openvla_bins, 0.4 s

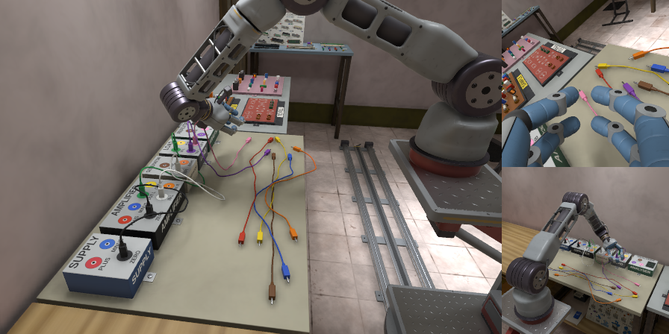R -53 -146 1022, 48 5 87, 61 70 -38, 12, tips 18 -14 146, 18 14 147, -18 14 146, -18 -14 146. Base. Camera 514, 2 -87 -49

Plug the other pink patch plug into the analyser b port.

147 117 180 125 116 71 25 128 128 128 128 128 128 128 128 128 128 128 128 128 128 128
